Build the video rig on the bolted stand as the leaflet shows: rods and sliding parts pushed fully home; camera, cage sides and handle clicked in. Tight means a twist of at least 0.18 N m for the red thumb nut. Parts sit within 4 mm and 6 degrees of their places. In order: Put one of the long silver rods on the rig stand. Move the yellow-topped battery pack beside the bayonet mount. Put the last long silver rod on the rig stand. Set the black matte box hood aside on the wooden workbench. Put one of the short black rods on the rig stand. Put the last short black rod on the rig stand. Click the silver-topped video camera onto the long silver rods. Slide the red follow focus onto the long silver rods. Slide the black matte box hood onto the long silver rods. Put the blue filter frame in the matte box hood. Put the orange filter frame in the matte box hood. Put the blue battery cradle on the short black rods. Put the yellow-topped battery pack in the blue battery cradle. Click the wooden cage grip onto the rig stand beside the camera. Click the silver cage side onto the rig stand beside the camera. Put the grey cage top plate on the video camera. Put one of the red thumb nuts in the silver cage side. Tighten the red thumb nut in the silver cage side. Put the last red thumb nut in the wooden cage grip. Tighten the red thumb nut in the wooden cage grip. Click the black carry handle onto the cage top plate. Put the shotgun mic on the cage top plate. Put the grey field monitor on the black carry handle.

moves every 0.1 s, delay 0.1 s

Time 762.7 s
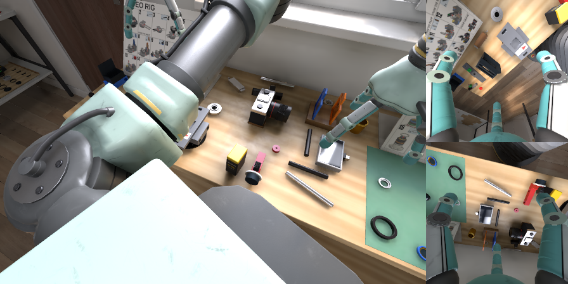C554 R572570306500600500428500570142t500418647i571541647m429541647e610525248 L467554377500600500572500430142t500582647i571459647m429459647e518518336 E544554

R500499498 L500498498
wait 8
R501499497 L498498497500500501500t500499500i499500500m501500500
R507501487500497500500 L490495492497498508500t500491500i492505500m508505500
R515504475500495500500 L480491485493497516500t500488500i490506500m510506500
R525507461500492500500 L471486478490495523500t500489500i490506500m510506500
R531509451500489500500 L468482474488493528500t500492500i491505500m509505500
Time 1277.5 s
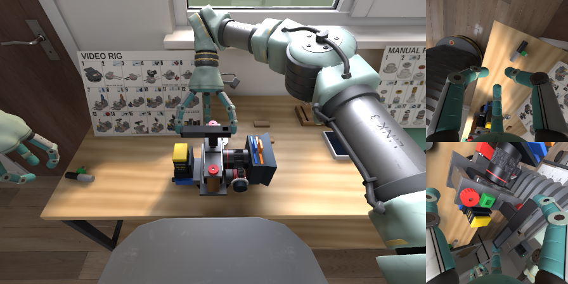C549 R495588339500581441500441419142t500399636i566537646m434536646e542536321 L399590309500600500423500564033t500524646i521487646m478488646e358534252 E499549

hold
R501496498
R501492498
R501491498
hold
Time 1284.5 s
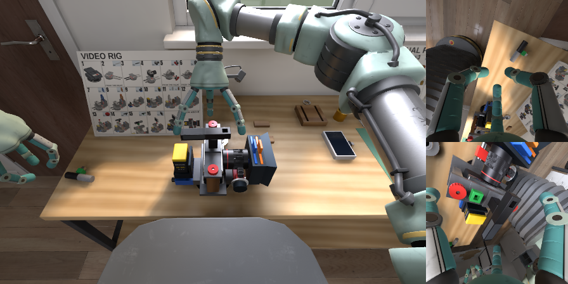C549 R497582334500590456500456410142t500399635i574543645m426542645e555530320 L399590309500600500423500564033t500524646i521487646m478488646e357534251 E499549

R505489491522500501500
R505489491521500501500
R505490491521500500500
R505490492520499500500
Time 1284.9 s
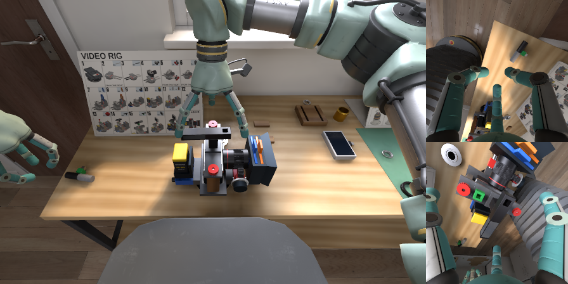C549 R498579332500598481500481402142t500399635i574543645m426542645e565527319 L399590309500600500423500564033t500524646i521487646m478488646e358534251 E499549

R503493494514499500500
hold
hold
hold
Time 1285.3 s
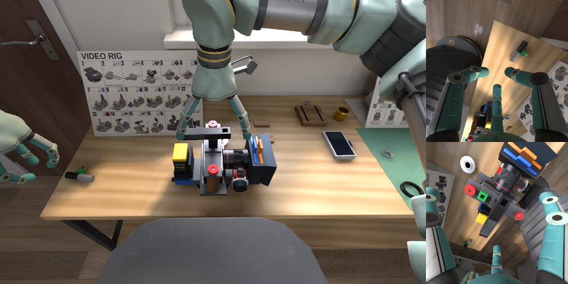C549 R499576331500600500501500400142t500399635i574543645m426542645e568524318 L398590309500600500423500564033t500524646i521487646m478488646e358534252 E499549

hold
hold
R501499499
R501499501
hold
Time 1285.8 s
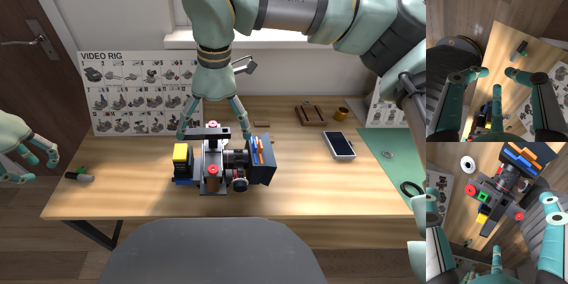C549 R499576331500600500501500400142t500399635i574543645m426542645e568524318 L399590309500600500423500564033t500524646i521487646m478488646e358534252 E499549

hold
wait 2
Rt500506504i493496501m506497501
Rt500519511i486492504m513493504
Rt500515508i474485507m526485507
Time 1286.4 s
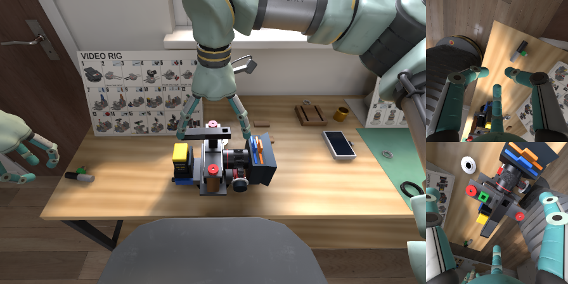C549 R499576332500600500501500400142t500400636i572542645m427542646e568524318 L399590309500600500423500564033t500524646i521487646m478488646e358534252 E499549

Rt500527512i474485505m526485505
Rt500538511i474485502m526485503
Rt500539509i474485499m526485499
Rt500539502i477486497m525486496
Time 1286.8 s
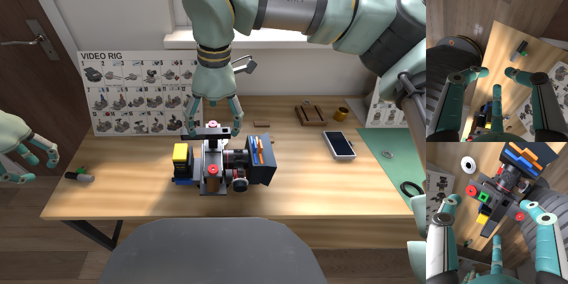C549 R499576332500600500501500400098t500431652i544525651m456526652e568524318 L399590309500600500423500564033t500524646i521487646m478488646e358534251 E499549

Rt500530498i479488497m523487496
Rt500524495i483490496m517490496
Rt500519492
Rt500512494
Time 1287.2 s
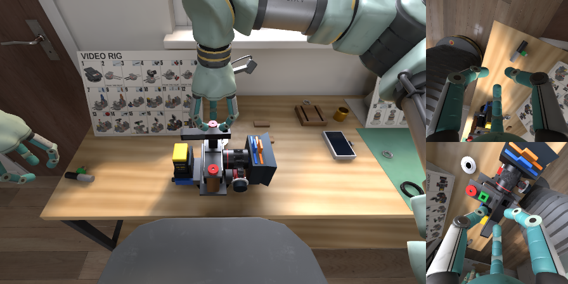C549 R499576332500600500501500400028t500475653i518510648m483510648e568524318 L399590309500600500423500564033t500524646i521487646m478488646e358534252 E499549

hold
hold
R501503499
R501507499
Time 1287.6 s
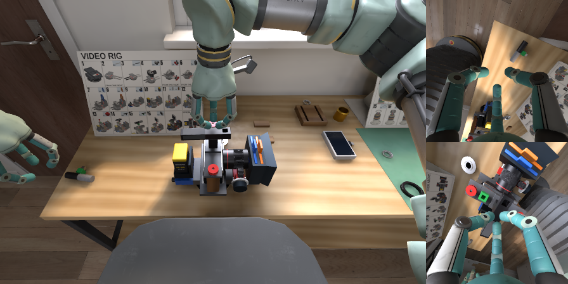C549 R499576332500600500501500400012t500486647i512507647m488507647e568524318 L399590309500600500423500564033t500524646i521487646m478488646e358534252 E499549

R501510499
R501510499
R501510499
R501510499
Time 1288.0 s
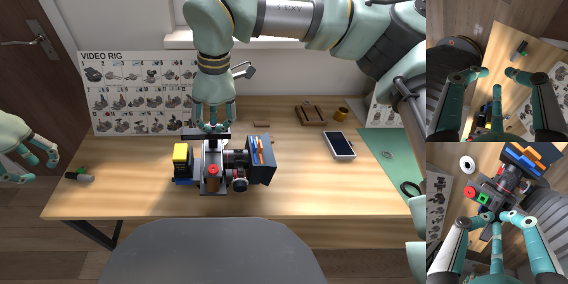C549 R499580332500600500501500400011t500486647i512507646m488507647e568526318 L399590309500600500423500564033t500524646i521487646m478488646e358534252 E499549

R502513499i499500500
R502516500i498501501
R502516500i497502502m500502502
Ri497504503m500504503
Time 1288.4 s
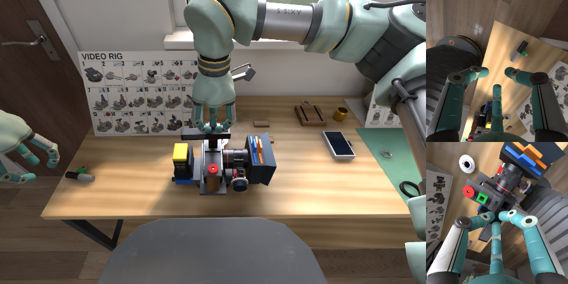C549 R499581332499600500501500400011t500486647i512505645m488505645e569527319 L398590309500600500423500564033t500524646i521487646m478488646e358534253 E499549

Ri496505504m501505504
R501516501500500499500i495507503m501507504
hold
hold
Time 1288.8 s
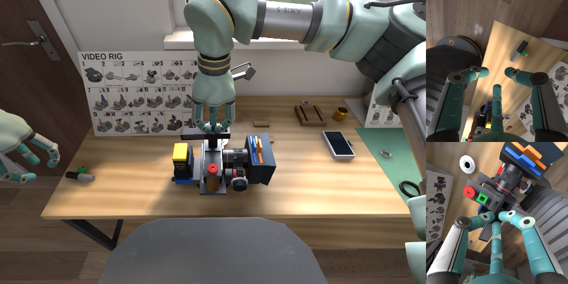C549 R499580333499600500501500400011t500486647i511506647m488506647e568527320 L398590310500600500423500564033t500524646i521487646m478488646e357534253 E499549

hold
R501509499
R501501498
R501498493
R501497487i501499498m500499498
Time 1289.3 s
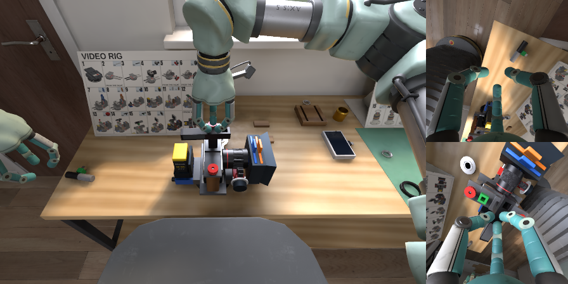C549 R499580333500600500501500400011t500486647i509509648m489508648e568526319 L398590309500600500423500564033t500524646i521487646m478488646e358533252 E499549

R502497486i508497498m498498497
Ri508496497m495498497
Ri502499499m499499499
R501498499m500501501
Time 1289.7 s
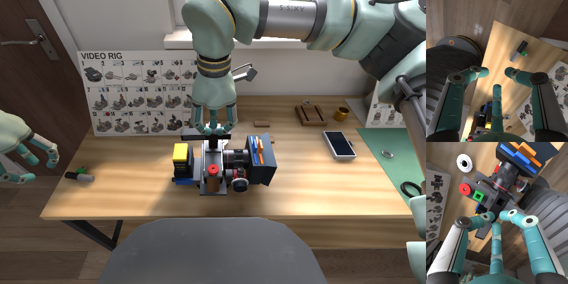C549 R499579329500600500501500400013t500486647i514506646m487506645e569525318 L399590309500600500423500564033t500524646i521487646m478488646e358534252 E499549

Ri497501501
hold
Rm501500500
hold
hold
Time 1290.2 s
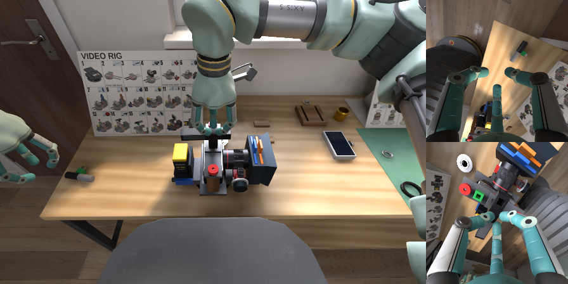C549 R499579329500600500501500400011t500486647i512507646m488507647e569525318 L399590309500600500423500564033t500524646i521487646m478488646e358534251 E499549

Rt500481500i513507500m487507500
hold
Rt500485500i514508500m487508500
Rm492505500
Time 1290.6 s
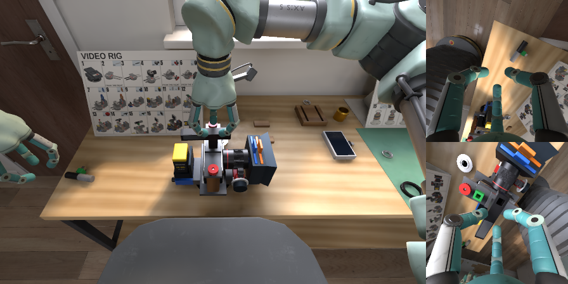C549 R499579329500600500501500400037t500470647i522512646m478512647e569525318 L399590309500600500423500564033t500524646i521487646m478488646e358534252 E499549

hold
hold
hold
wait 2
R501505498
